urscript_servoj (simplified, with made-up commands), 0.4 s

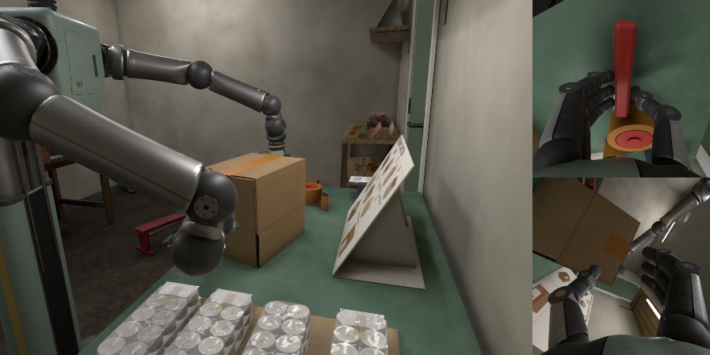R joints 58 59 -85 57 -78 89 -51, 486 -328 201, 6 100 0, -57 4 82, 61, tips 0 -40 145, 23 38 147, 0 38 147, -23 38 147. L joints 83 17 -120 43 -59 18 -13, 686 252 41, 4 -4 -100, 71 70 1, 20, tips 0 21 146, 23 -18 147, 0 -17 146, -23 -16 146. Torso joints 782. Base. Camera 537 -1023 427, 7 96 -26, 100 -8 -3
right: servoj([1.0095, 1.0358, -1.4800, 0.9905, -1.3640, 1.5453, -0.8948])
right: rq_move(132)
right: set_thumb([0.000, -0.040, 0.145])
right: set_index([0.023, 0.038, 0.147])
right: set_middle([0.000, 0.038, 0.147])
right: set_ring([-0.023, 0.038, 0.147])
left: servoj([1.4552, 0.3046, -2.0909, 0.7458, -1.0311, 0.3208, -0.2260])
left: rq_move(214)
left: set_thumb([0.000, 0.021, 0.146])
left: set_index([0.023, -0.018, 0.147])
left: set_middle([0.000, -0.017, 0.146])
left: set_ring([-0.023, -0.016, 0.146])
set_torso([0.782])
set_base([0.000, 0.000, 0.0000])

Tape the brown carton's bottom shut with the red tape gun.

left: servoj([1.4566, 0.3050, -2.0910, 0.7478, -1.0325, 0.3194, -0.2255])
left: rq_move(200)
left: set_thumb([0.000, 0.025, 0.145])
left: set_index([0.023, -0.021, 0.147])
left: set_middle([0.000, -0.020, 0.146])
left: set_ring([-0.023, -0.020, 0.146])
